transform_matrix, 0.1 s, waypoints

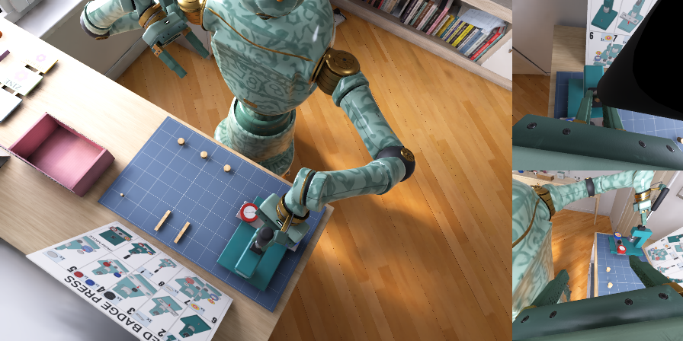R 335 -95 1141, 11 87 -48, 93 8 36, 110. L 632 287 1057, 52 -16 -84, -23 -97 4, 19. Base. Camera 760 278 1815, -34 -11 -93, -49 87 8
right matrix: -0.353 0.929 0.113 0.335 0.488 0.080 0.869 -0.095 0.798 0.362 -0.481 1.141; gripper: 0.110
left matrix: 0.818 -0.234 0.525 0.632 -0.174 -0.971 -0.163 0.287 0.548 0.042 -0.835 1.057; gripper: 0.019
base: 0.000 0.000 0.000

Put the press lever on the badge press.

right matrix: -0.354 0.928 0.113 0.335 0.488 0.080 0.869 -0.094 0.798 0.363 -0.481 1.140
left matrix: 0.817 -0.234 0.526 0.632 -0.174 -0.971 -0.163 0.288 0.549 0.042 -0.835 1.053; gripper: 0.000
